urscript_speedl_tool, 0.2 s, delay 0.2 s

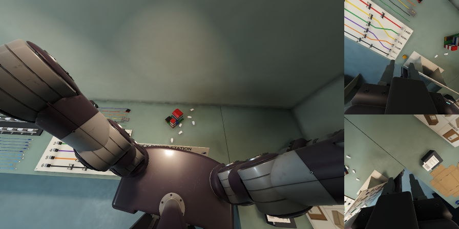R 462 524 95, 1 100 0, 75 -1 -66, 42. L -362 526 269, 0 100 0, 95 0 30, 38. Base. Head 12 60. Camera 928, 0 86 50, 100 0 0

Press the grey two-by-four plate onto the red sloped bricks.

speedl(in_tool([0.000, 0.000, 0.000, 0.00, 0.00, 0.00]), a=5) # right
rq_move(140) # right
speedl(in_tool([0.079, 0.015, 0.007, 0.00, 0.00, -0.39]), a=5) # left
rq_move(145) # left
set_base([0.000, 0.000, 0.00])
set_head([0.00, 0.00])
